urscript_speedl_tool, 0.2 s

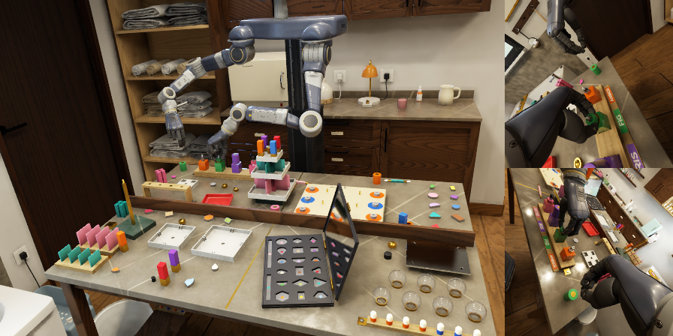R -389 619 1753, 2 100 -4, 33 -4 -94, 5, tips 15 35 124, 24 53 125, 6 55 125, -10 42 59, -22 40 54. L -209 664 1646, -2 100 -4, 98 1 -19, 17, tips 16 -31 124, 23 -62 125, 7 -63 125, -10 -41 59, -21 -40 53. Base. Camera 752, -4 40 91, 100 9 0

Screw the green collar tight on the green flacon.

speedl(in_tool([0.000, 0.000, 0.000, 0.00, 0.00, 0.00]), a=5) # right
rq_move(255) # right
set_thumb([0.000, 0.000, 0.000]) # right
set_index([0.000, 0.000, 0.000]) # right
set_middle([0.000, 0.000, 0.000]) # right
set_ring([0.000, 0.000, 0.000]) # right
set_little([0.000, 0.000, 0.000]) # right
speedl(in_tool([-0.003, 0.007, 0.004, 0.06, -0.01, 1.88]), a=5) # left
rq_move(251) # left
set_thumb([0.000, 0.000, 0.000]) # left
set_index([0.000, 0.000, 0.000]) # left
set_middle([0.000, 0.000, 0.000]) # left
set_ring([0.000, -0.004, -0.006]) # left
set_little([-0.002, -0.005, -0.009]) # left
set_base([0.000, 0.000, 0.00])
